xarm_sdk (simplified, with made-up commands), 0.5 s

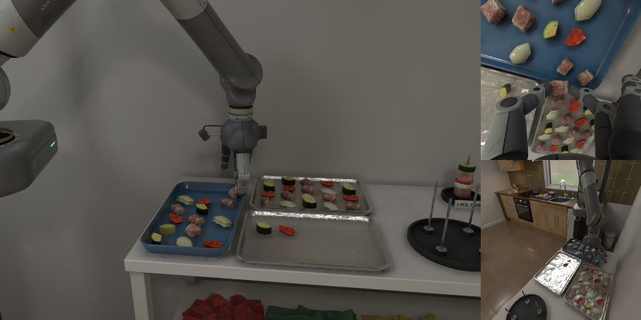R 598 119 72, 0 4 -100, 2 100 4, 29, tips 0 -29 175, 30 114 166, 0 24 178, -30 111 168. Base. Camera 455 -827 491, 14 93 -35, 99 -15 -1
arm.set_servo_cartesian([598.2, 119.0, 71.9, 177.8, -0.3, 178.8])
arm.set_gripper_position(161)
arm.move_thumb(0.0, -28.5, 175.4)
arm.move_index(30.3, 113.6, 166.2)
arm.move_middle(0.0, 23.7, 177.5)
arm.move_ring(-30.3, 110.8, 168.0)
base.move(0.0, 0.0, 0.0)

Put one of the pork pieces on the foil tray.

arm.set_servo_cartesian([670.0, 27.0, 73.4, 178.1, -0.3, 121.9])
arm.set_gripper_position(79)
arm.move_thumb(0.0, -26.5, 174.7)
arm.move_index(30.3, 113.2, 166.4)
arm.move_middle(0.0, 19.8, 176.4)
arm.move_ring(-30.3, 110.7, 168.1)
base.move(-0.2, 0.0, 0.0)
